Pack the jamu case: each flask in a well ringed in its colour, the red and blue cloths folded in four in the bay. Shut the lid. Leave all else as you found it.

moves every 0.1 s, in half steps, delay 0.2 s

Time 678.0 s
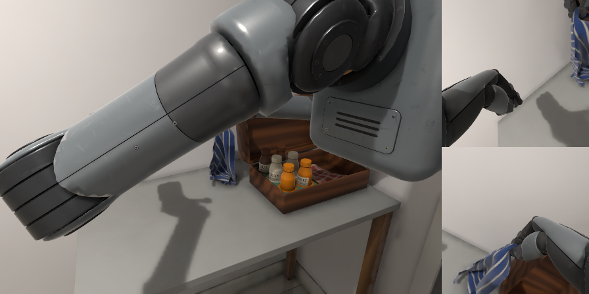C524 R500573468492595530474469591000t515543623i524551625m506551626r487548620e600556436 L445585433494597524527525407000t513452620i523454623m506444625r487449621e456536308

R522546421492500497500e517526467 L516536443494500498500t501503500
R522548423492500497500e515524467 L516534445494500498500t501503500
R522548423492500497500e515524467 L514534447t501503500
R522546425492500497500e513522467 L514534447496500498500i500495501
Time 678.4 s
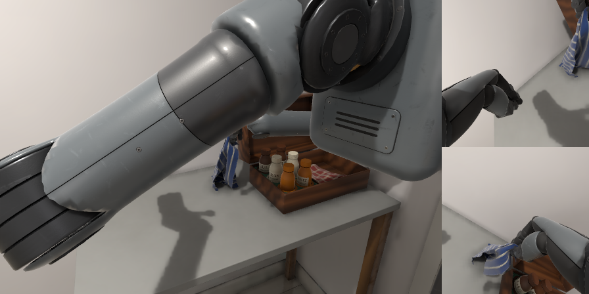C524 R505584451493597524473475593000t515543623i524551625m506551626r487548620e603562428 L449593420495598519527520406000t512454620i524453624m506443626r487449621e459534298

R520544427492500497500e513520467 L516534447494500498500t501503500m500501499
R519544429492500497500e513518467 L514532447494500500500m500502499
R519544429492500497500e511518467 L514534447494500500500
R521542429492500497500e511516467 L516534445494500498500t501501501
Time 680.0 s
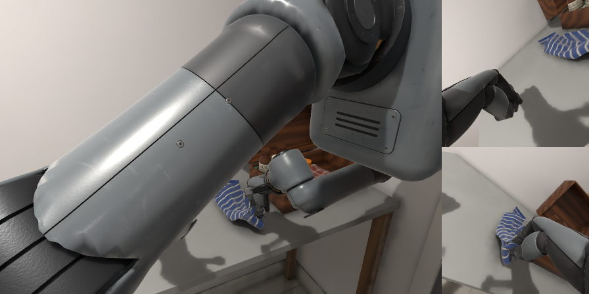C524 R518613404497600508473491596000t515543623i524551625m506551626r487548620e611572408 L459614386498600509527509404000t511457619i524452624m506445625r487449621e471531277

R479464510502494500500 L489498517501502490500t500506501i501488503m500497500r500494501
R464442521502488500500 L480498529501504482500t498517502i502481504m500487501r499485501
R454424529502484500500e466488531 L473496536502506474500t501522502i502478503m500482500r498481500
R452418528502484502500e459484533 L471494542502506470500t503518501i502481500r499488499
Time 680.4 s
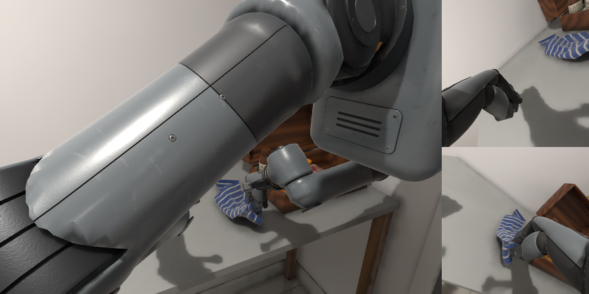C524 R515608405497600509469491595000t515543623i524551625m506551626r487548620e608571410 L457614388504599509526508404000t511460620i524447626m506444625r487446621e465528282

R452418528502484502500e458484531 L469494542502506472500t504510501i501488499r499491499
R462432523502486500500 L475496536502506476500t503503501i501492498
R471446516502488500500 L478494528501504482500i500498498e459446571
R477456514502490502500 L470498520499498490500e479474545
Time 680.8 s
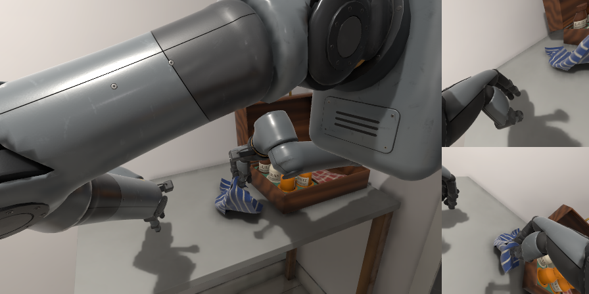C524 R505591411495599510458489590000t515543623i524551625m506551626r487548620e599568416 L451613397524596510523505403037t514481622i526427627m506427625r485429621e452515298

R477458514502492502500 L473498516499498488500t501499501e494510522
R471450516502490502500 L482496523502504480500m500500499e503538512
R458430523504486502500 L481494537504508472500e504556524
R450414530504482502500 L472494546504508468500t501500500
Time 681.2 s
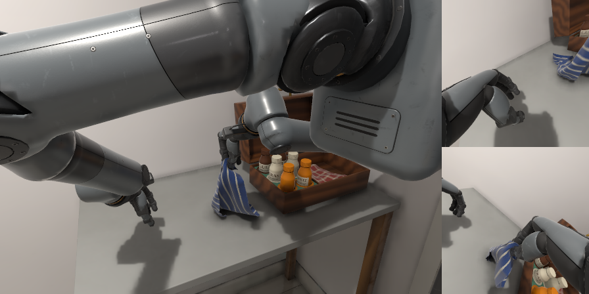C524 R499580415493599511452487587000t515543623i524551625m506551626r487548620e593565419 L446612401534593511523503403037t515480623i526426625m506427625r485427621e449516305

R445408534502482500500 L466494552505508466500t501500500i500501499
R447410532502482502500e446458528 L468496548502506468500
R450414528504482502500e452442551 L471496542502506472500
R458424525504484502500e461430563 L475496534502506476500
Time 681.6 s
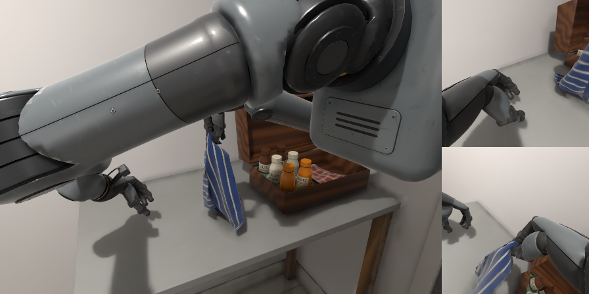C524 R489564420491599512442485580000t514543623i524550625m506551626r487548620e584560423 L441611410554584511518501402037t516480623i526427625m506427624r485427621e451527312

R470442520502488502500e474438554 L480498525501504482500
R483466513e487460533 L489500515501502490500
R494486504500498502500
hold
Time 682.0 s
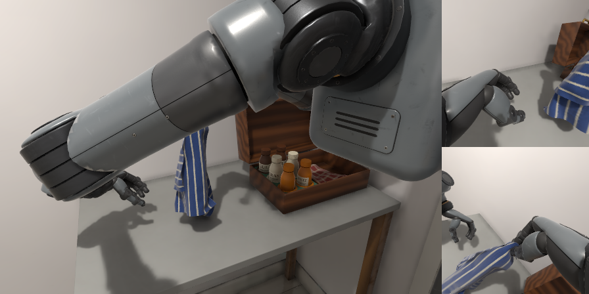C524 R479547426489599513433483572000t514544623i524550625m506552626r487548620e575545436 L436610419570571510514500401036t516480623i526427624m506427624r485427621e453536330

hold
R500500500
L498500500
hold
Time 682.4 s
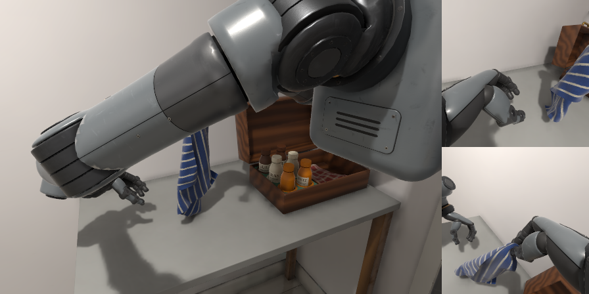C524 R479546426488598512433483572000t514544623i524550625m506552626r487548620e575545436 L436610419570571510514500401036t516480623i526427624m506427624r485427621e453536330

hold
hold
hold
hold
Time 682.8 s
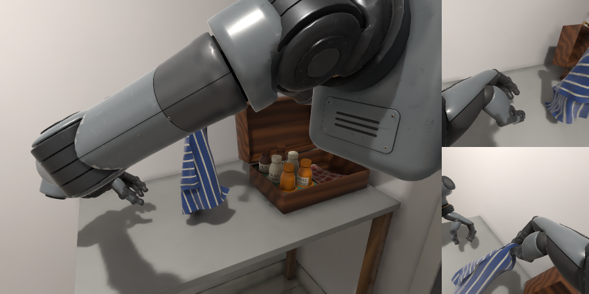C524 R479546426488598512433483572000t514544623i524550625m506552626r487548620e575545436 L436610419570571510514500401036t516480623i526427624m506427624r485427621e453536330

hold
hold
hold
hold
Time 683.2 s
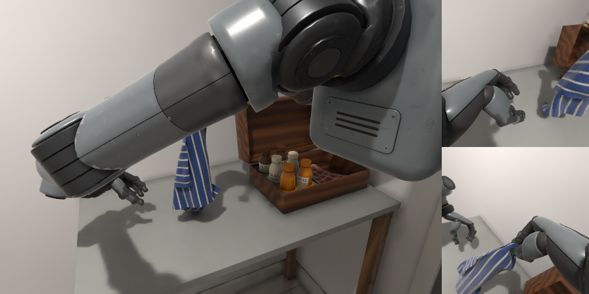C524 R479546426488598512433483572000t514544623i524550625m506552627r487548620e575545436 L436610419570571510514500401036t516480623i526427624m506427624r485427621e453536330

hold
Rt510538477m500484490
hold
hold
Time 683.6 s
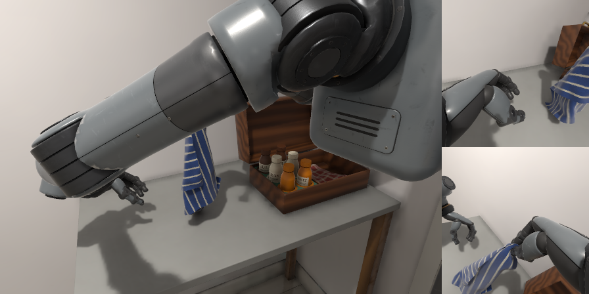C524 R479546426488598512433483572000t513544623i524550625m506552627r487548620e575545436 L436610419570571510514500401036t516480623i526427624m506427624r485427621e453536330

hold
hold
hold
hold
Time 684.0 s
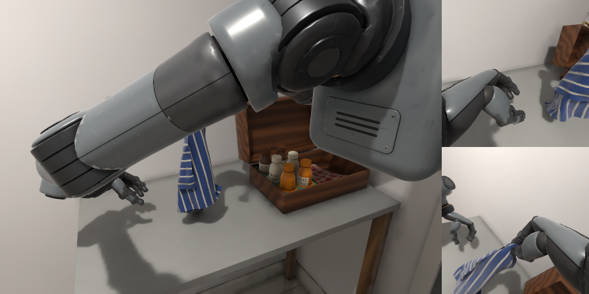C524 R479546426488598512433483572000t513545623i524550625m506552627r487548620e575545436 L436610419570571510514500401036t516480623i526427624m506427624r485427621e453536330

hold
hold
hold
hold
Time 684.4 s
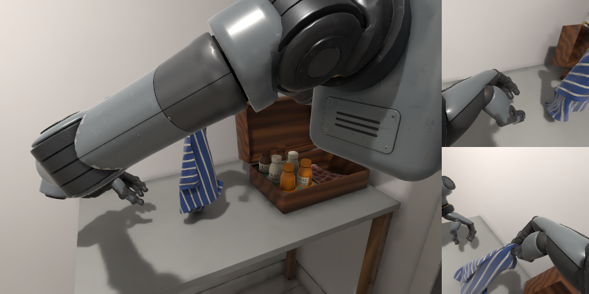C524 R479546426488598512433483572000t513545623i524550625m506552627r487548620e575545436 L436610419570571510514500401036t516480623i526427624m506427624r485427621e453536330

hold
hold
hold
hold
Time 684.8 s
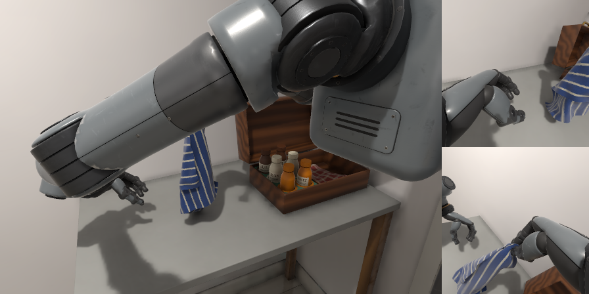C524 R479546426488598512433483572000t513545623i524550625m506552627r487548620e575545436 L436610419570571510514500401036t516480623i526427624m506427624r485427621e453536330

hold
hold
hold
hold
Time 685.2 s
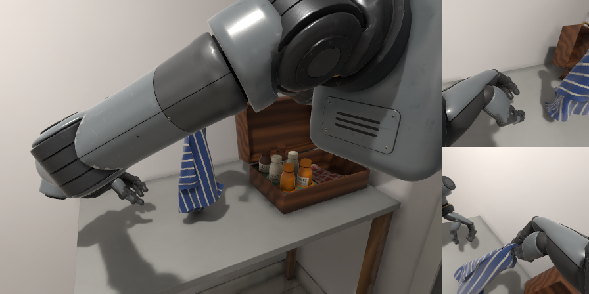C524 R479546426488598512433483572000t513545623i524550625m506552627r487548620e575545436 L436610419570571510514500401036t516480623i526427624m506427624r485427621e453536330

hold
hold
hold
hold
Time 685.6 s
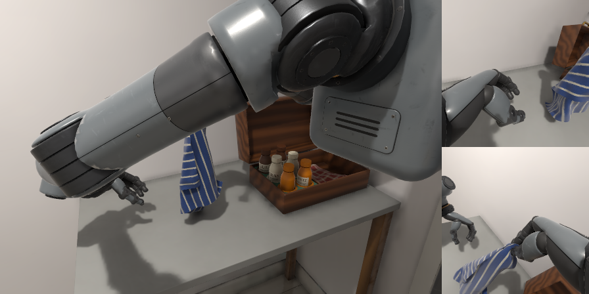C524 R479546426488598512433483572000t513545623i524550625m506552627r487548620e575545436 L436610419570571510514500401036t516480623i526427624m506427624r485427621e453536330

hold
hold
hold
hold
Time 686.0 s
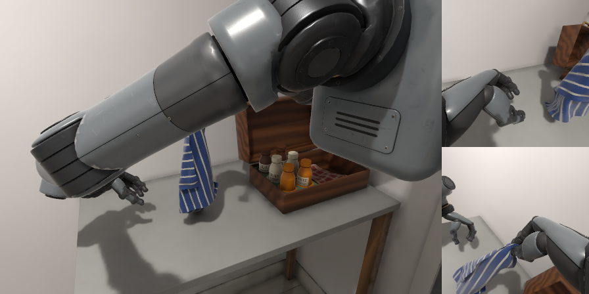C524 R479546426488598512433483572000t513545623i524550625m506552627r487548620e575545436 L436610419570571510514500401036t516480623i526427624m506427624r485427621e453536330

hold
hold
hold
hold
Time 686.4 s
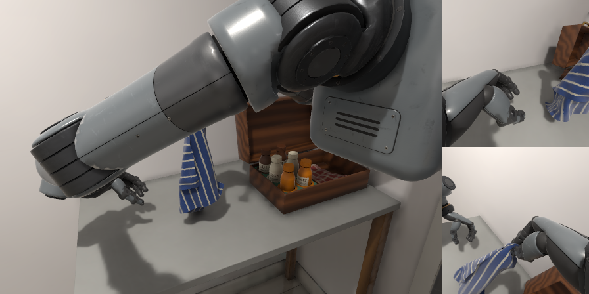C524 R479546426488598512433483572000t513545623i524550625m506552627r487548620e575545436 L436610419570571510514500401036t516480623i526427624m506427624r485427621e453536330

hold
hold
hold
hold
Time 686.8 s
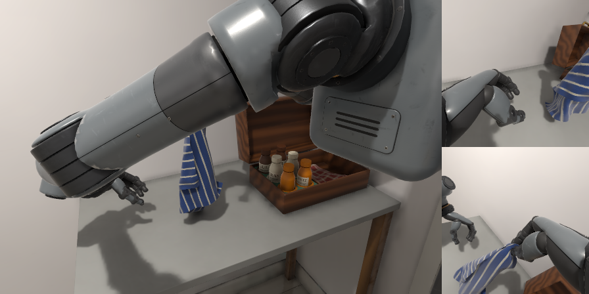C524 R479546426488598512433483572000t513545623i524550625m506552627r487548620e575545436 L436610419570571510514500401036t516480623i526427624m506427624r485427621e453536330

hold
hold
hold
R502496498500494500500e505492510 L504500500502500500500
R502494498500486500500e513488519 L506498500504502498500
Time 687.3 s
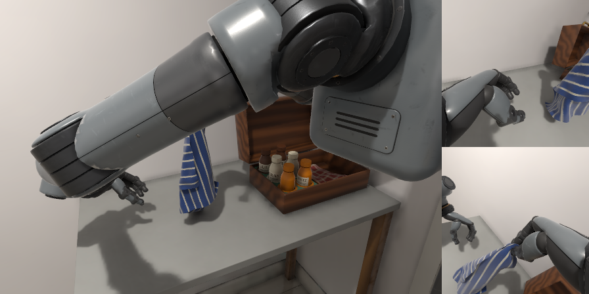C524 R479546426488598512433483572000t513545623i524550625m506552627r487548620e575545436 L436610419570571510514500401036t516480623i526427624m506427624r485427621e453536330

R502492496500476500500 L506498500506502498500
R504490496500470500500 L508496501506504498500
R504488496500466500500 L512496499508504497500
R502488494500464500500t510538477 L514496499512506497500
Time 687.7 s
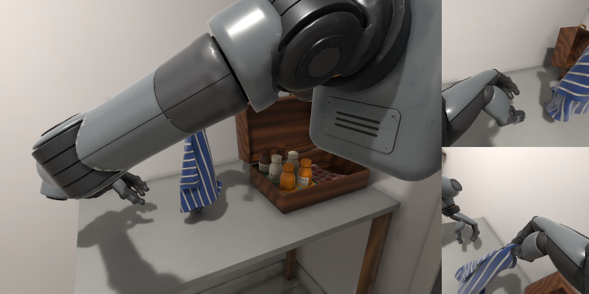C524 R479545425487599511423483562000t513545623i524550625m506552627r487548620e579543440 L437609419571570511513503401036t516480623i526427624m506427624r485427621e453536330

R502490494500464500500 L516496501514508497500
R504490494500464500500 L516494501514508495500
R504492496498464500500 L518494501514508495500
R504494496498462500500 L518494501514508495500
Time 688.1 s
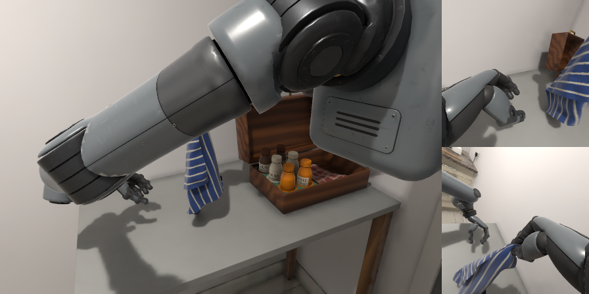C524 R480543424484598507410483539000t513545622i524549624m506553627r487548620e584543443 L440608419573567514508512401036t516480623i526427624m506427624r485427621e455539330

R502498496500462502500 L518494501514508495500
R502500496500464502500 L518494499514506495500
R502498494498464500500 L518494501514508495500
R504500494498464500500 L518494501514508495500
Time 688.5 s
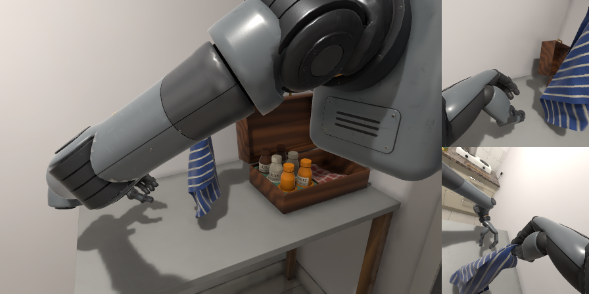C524 R480542423483598503403483516000t512545622i524549624m506553627r487548620e587542445 L443607419576563516503522402036t516480623i526427624m506427624r485427621e456541331

R502500496500464500500 L518494501514508495500
R502500496500462500500 L518496501516508495500
R502498494500462500500 L518496501516508495500
R502500494500464500500 L518494501514508495500
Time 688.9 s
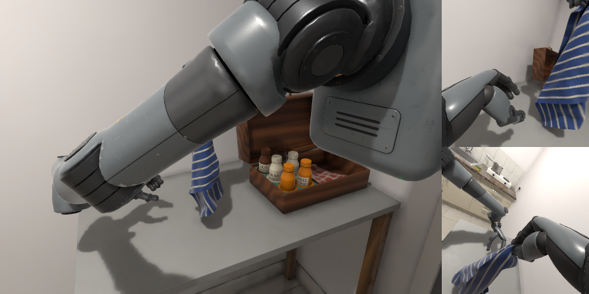C524 R481542422483598498403483485000t512546622i524548624m506554627r487548620e590539448 L448606420580558519498534406036t516480623i526427624m506427624r485427621e459544334

R502500496498464500500 L518494501514508495500
R504500494498462500500 L518494501514508495500
R504500496500464500500 L518494501514508495500
R502500496500464500500 L518494501514508495500
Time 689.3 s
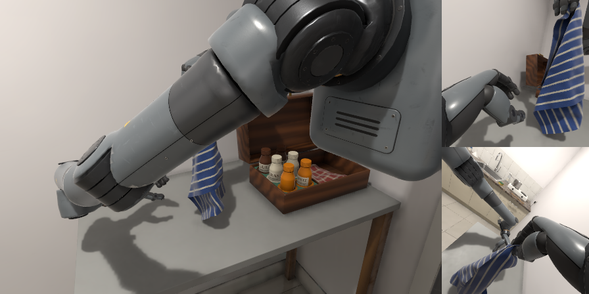C524 R481542420484598492411483458000t512546622i524547624m506554627r487548620e589537449 L452604420583552521494545411036t516480623i526427624m506427624r485427621e461546337

R500502494500464500500 L518494501514508497500
R502504494500464500500 L518494501514508497500
R502510494500462500500 L516496501512508495500
R502512494500462500500 L516496501512508495500
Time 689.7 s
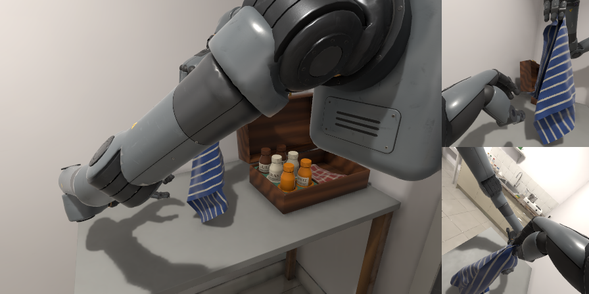C524 R482542419486598489423482438000t512546622i523547624m506554627r487548620e587535450 L456603421585548521491554416036t516480623i526427624m506427624r485427621e462547341

R502514494500464498500 L512496501510506497500
R502512496500468498500 L510496501508504499500
R500510496500474500500 L508498501506504498500
R500506496500482500500 L506498498
